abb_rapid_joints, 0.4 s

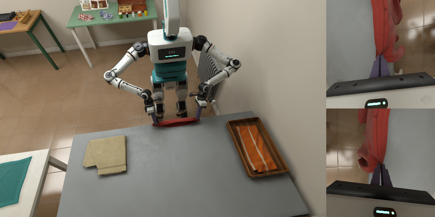R joints 69 51 -87 111 55 -63 -24, 514 -184 54, 41 15 -90, 91 -3 41, 5. L joints 70 47 -89 111 52 -65 -19, 511 153 53, 41 -15 -90, -91 -4 -41, 3. Torso joints 384. Base. Camera 1150 -156 1143, -58 3 -82, 12 99 -4
T_ROB_R: MoveAbsJ [68.9,51.4,-87.2,110.8,54.5,-62.8,-24.3], vmax, fine, tool0;
T_ROB_R: g_MoveTo 5.4;
T_ROB_L: MoveAbsJ [69.9,46.7,-88.7,110.8,52.3,-65.0,-18.7], vmax, fine, tool0;
T_ROB_L: g_MoveTo 2.8;
Set_torso [384.3];
Set_base [0.0,0.0,0.0];

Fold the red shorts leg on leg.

T_ROB_R: MoveAbsJ [69.0,44.3,-87.9,99.0,52.8,-61.2,-27.8], vmax, fine, tool0;
T_ROB_R: g_MoveTo 4.6;
T_ROB_L: MoveAbsJ [71.0,40.1,-90.8,98.9,51.5,-62.6,-21.6], vmax, fine, tool0;
T_ROB_L: g_MoveTo 0.2;
Set_torso [385.2];
Set_base [0.2,0.0,0.0];
